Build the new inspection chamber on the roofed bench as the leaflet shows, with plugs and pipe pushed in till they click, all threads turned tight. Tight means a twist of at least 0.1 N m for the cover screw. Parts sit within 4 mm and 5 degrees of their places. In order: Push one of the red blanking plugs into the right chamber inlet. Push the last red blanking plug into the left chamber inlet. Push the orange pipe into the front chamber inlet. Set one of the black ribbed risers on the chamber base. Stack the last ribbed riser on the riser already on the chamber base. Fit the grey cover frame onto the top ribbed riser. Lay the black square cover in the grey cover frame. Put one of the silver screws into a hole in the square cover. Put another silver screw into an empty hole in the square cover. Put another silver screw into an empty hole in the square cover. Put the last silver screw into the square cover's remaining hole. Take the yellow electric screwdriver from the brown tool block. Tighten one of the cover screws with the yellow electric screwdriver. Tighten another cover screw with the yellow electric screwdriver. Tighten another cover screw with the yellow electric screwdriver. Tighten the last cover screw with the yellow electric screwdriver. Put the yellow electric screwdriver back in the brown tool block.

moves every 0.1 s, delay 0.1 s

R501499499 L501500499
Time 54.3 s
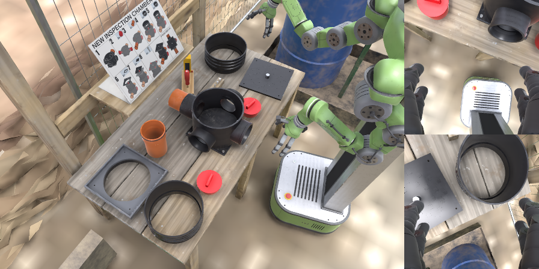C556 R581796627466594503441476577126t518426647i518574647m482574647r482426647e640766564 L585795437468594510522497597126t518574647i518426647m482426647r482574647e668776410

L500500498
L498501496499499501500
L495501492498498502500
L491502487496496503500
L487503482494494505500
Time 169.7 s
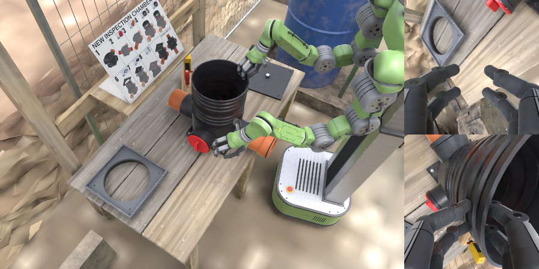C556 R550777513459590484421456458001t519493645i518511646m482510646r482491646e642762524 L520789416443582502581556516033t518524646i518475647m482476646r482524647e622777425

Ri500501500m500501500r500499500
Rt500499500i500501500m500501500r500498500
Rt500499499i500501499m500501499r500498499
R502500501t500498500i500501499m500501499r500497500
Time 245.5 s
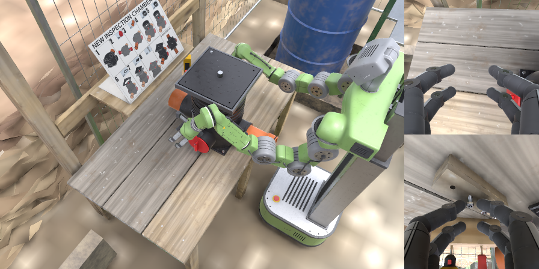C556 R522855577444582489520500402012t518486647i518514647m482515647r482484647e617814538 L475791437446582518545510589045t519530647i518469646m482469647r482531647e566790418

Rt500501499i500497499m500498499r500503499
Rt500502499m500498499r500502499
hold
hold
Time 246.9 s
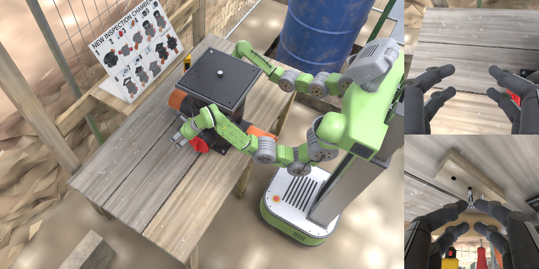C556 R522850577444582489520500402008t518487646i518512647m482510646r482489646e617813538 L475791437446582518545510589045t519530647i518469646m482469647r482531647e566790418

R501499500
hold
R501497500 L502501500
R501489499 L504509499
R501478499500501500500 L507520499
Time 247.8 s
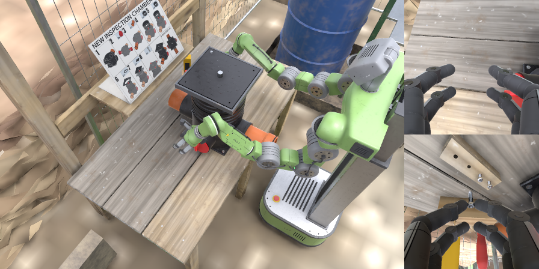C556 R522835577444582490518500402008t518487646i518512647m482510646r482489646e616809538 L479806436445582518545510589045t519530647i518469646m482469647r482531647e572800417

R501444497500503500500 L510531498
R501444498500502499500 L507522499
R501444498499502499500 L504510499
R501444497499503500500 L502503499
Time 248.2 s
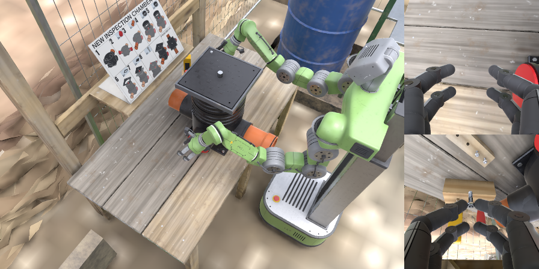C556 R522812576444582492514500401008t518487646i518512647m482510646r482489646e612798540 L482818436445582518545510589045t519530647i518469646m482469647r482531647e579809416

R501444497500503500500
R501444497500502500500 L501499500
R501444497500502500500
R501444498500503500500e490460504 Le499499501
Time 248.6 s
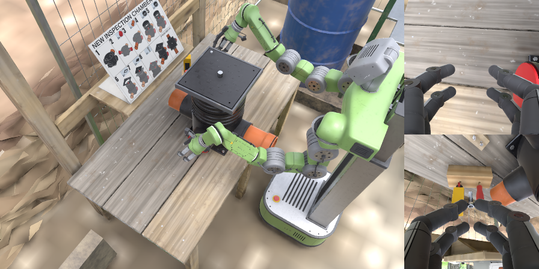C556 R522789575444582494510500401008t518487646i518512647m482510646r482489646e609783541 L482818435446582518545510589045t519530647i518469646m482469647r482531647e580810416

R501444498500503500500e491458503 Le499500500
R501444496500503500500e494453501 Le499501500
R502445492499503500500
R503446488500503500500
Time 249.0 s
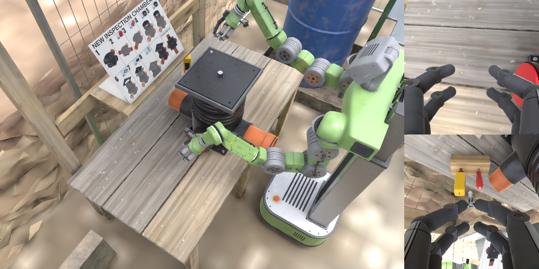C556 R521766574444583496506500400008t518487646i518512647m482510646r482489646e606765542 L482818436446582518545510589045t519530647i518469646m482469647r482531647e580810416

R503449480500503500500
R502452472500504500500
R502460463500504500500
R503468455500504500500
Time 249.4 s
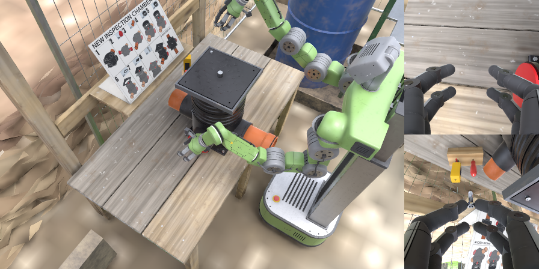C556 R522745565444583499501499400008t518487646i518512647m482510646r482489646e605747537 L482818435446582518545510589045t519530647i518469646m482469647r482531647e580810416

R504479449500503499500
R504487446499503499500
R504495445499503500500e503501466 Le499499500
R504500445500503500500
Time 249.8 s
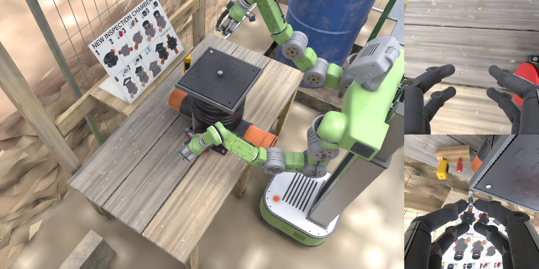C556 R523737544444583501496499400008t518487646i518512647m482510646r482489646e605743525 L482818435446582518545510589045t519530647i518469646m482469647r482531647e580810416

R504502445500502499500
R504501445499502499500
R504503445499502499500
R504503445500503500500
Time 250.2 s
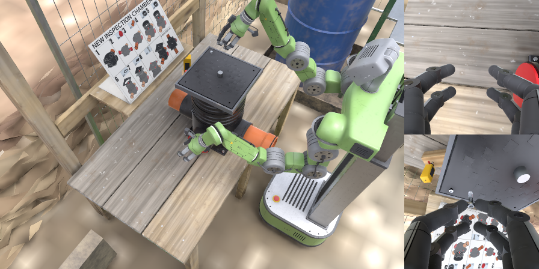C556 R524738521444583503492499400008t518487646i518512647m482510646r482489646e606745510 L482818435446582518545510589045t519530647i518469646m482469647r482531647e580810416

R504503445500503500500
R504503445499502499500
R504502446499502499500
R504502446499502500500
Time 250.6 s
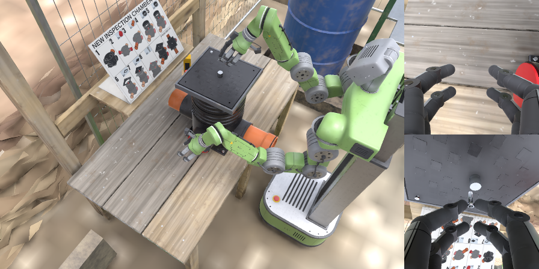C556 R525740498445583505488498401008t518487646i518512647m482510646r482489646e607747496 L482818435446582518545510589045t519530647i518469646m482469647r482531647e580810416

R505503445499503500500
R505503446
R504504448500502499500
R503506453500502500500
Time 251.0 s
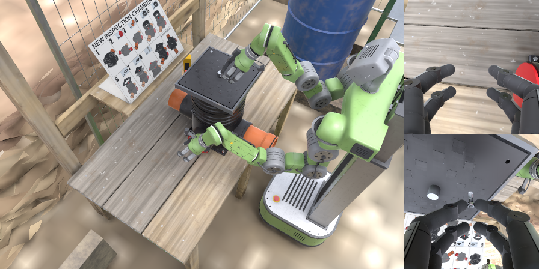C556 R526741475446584507484498401008t518487646i518512647m482510646r482489646e609747483 L482818435446582518545510589045t519530647i518469646m482469647r482531647e580810416

R503514465
R503521477499501500500
R502523490
R502518497
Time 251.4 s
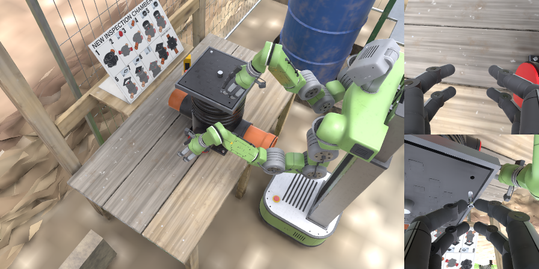C556 R526748462446584508482498402008t518487646i518512647m482510646r482489646e610751474 L482818435446582518545510589045t519530647i518469646m482469647r482531647e580810416

R502510500
R502503500
hold
hold
hold
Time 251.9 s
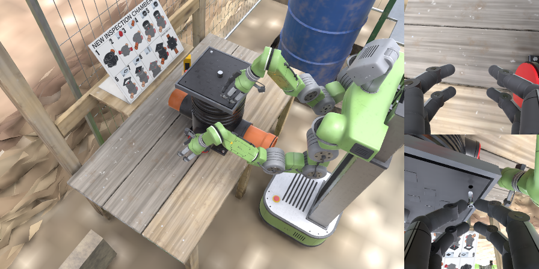C556 R526752461446584508482498402008t518487646i518512647m482510646r482489646e610755473 L482818435446582518545510589045t519530647i518469646m482469647r482531647e580810416

hold
L501499501
R502500501
hold
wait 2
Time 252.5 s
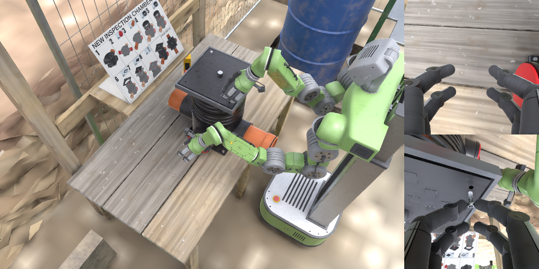C556 R526752461446584508482498402008t518487646i518512647m482510646r482489646e610755474 L482818435446582518545510589045t519530647i518469646m482469647r482531647e580810416

R502502500
R502506499
R502507499
R502505500
hold
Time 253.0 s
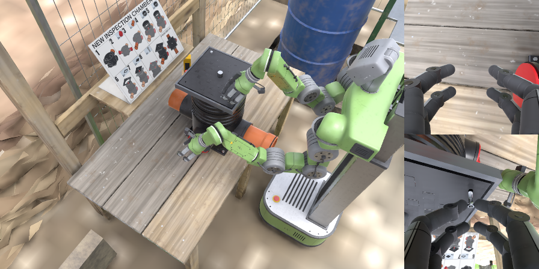C556 R526754461446584508482497402008t518487646i518512647m482510646r482489646e610757473 L482818435446582518545510589045t519530647i518469646m482469647r482531647e580810416

R502501501
hold
hold
R501500499500500501500
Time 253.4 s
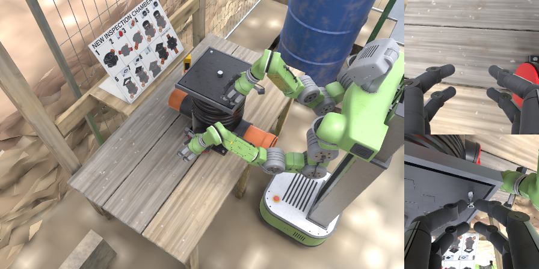C556 R527755461446584508482498402008t518487646i518512647m482510646r482489646e611758474 L482818435446582518545510589045t519530647i518469646m482469647r482531647e580810416

R502502499500500502500
R502503499
R502503500t500501500
Ri500499500
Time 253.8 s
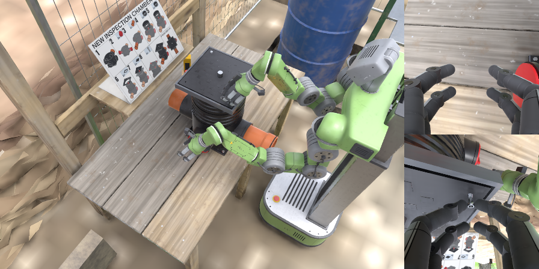C556 R527756461445583508482497402008t518487646i518512647m482510646r482489646e611760473 L482818435446582518545510589045t519530647i518469646m482469647r482531647e580810416

Rt500499500i500501500m500501500r500499500
Rt500499500i500502500m500502500r500498500
Rt500498500i500502500m500503500r500497500
Rt500497500i500503500m500503500r500497500
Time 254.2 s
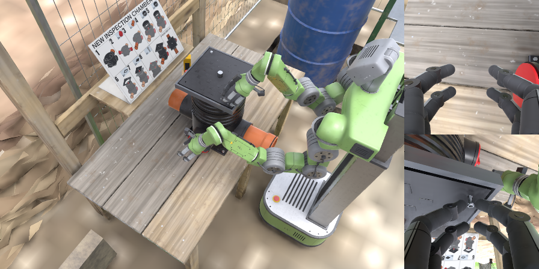C556 R526756461445583508482497402010t518486646i518513647m482511646r482488646e611761473 L482818435446582518545510589045t519530647i518469646m482469647r482531647e580810416

Rt500498500i500503500m500504501r500497501
hold
R502498500t500498500i500503500m500504501r500496501
R502494500i500503500m500504500r500497500
